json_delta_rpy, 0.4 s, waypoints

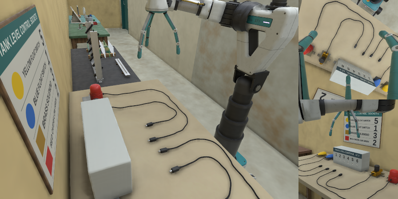R 500 -92 317, 0 0 -100, 0 100 0, 175, tips 0 -96 200, 83 48 200, -83 48 200. Base. Camera 793 578 535, -32 -78 -53, -93 36 3

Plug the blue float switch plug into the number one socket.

{"arm": {"position": {"x": 2.0, "y": 27.9, "z": -17.5}, "rotation": {"roll": -3.2, "pitch": -3.1, "yaw": 6.7}, "grip": 0.84, "thumb": {"thumb_x": 0.0, "thumb_y": 18.2, "thumb_z": 0.2}, "index": {"index_x": -15.1, "index_y": -8.6, "index_z": 0.3}, "middle": {"middle_x": 15.1, "middle_y": -8.6, "middle_z": 0.3}}}
